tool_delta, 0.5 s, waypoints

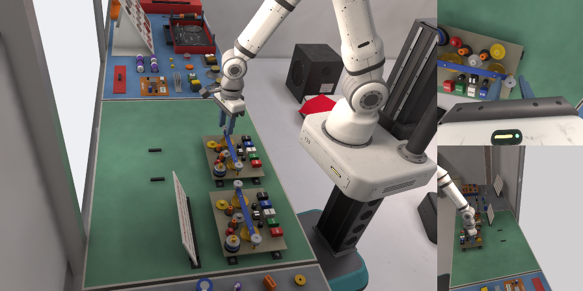R 93 662 910, 1 100 1, -51 0 86, 37. Base. Camera 730, 7 63 77, 99 -10 0

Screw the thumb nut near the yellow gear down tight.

R500500500500501375500 B500500500
